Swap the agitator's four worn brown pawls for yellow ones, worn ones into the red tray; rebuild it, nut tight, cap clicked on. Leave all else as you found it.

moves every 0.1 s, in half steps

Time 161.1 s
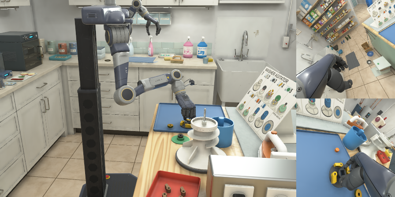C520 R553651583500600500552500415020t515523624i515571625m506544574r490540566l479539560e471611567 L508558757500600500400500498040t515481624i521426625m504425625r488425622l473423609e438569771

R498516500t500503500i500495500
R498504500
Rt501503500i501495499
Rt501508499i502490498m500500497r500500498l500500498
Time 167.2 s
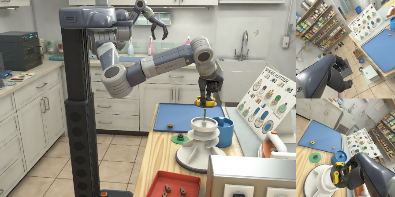C520 R557592503500600500555500583016t514525624i515567625m506545563r490543556l478541551e473567477 L517558696500600500401500511040t515481624i521426625m504425625r488425622l473423609e449569719

R496514500
R498502500
hold
hold
hold
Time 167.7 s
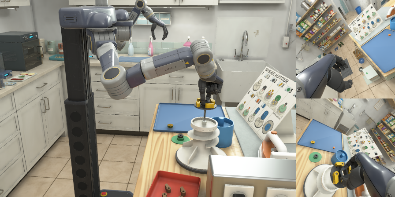C520 R557594503500600500556500583016t514525624i515567625m506545563r490543556l478541551e473568477 L517558696500600500401500511040t515481624i521426625m504425625r488425622l473423609e449569719

Rt502515497i502487497
hold
hold
hold
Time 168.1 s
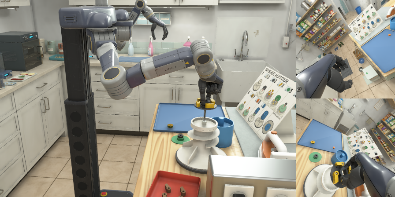C520 R557594503500600500556500583016t515526624i515568625m506545563r490543556l478541551e473568477 L517558696500600500401500511040t515481624i521426625m504425625r488425622l473423609e449569719

hold
R496496500
hold
hold
hold
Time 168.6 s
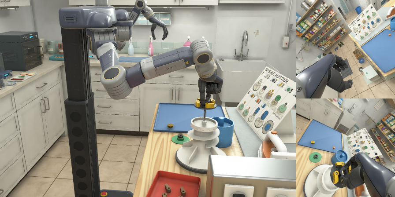C520 R556593503500600500556500583016t515526624i515568625m506545563r490543556l478541551e473568477 L517558696500600500401500511040t515481624i521426625m504425625r488425622l473423609e449569719

R498510498500502500500
R500524496
R498534498500502500500
R498540500e492516504
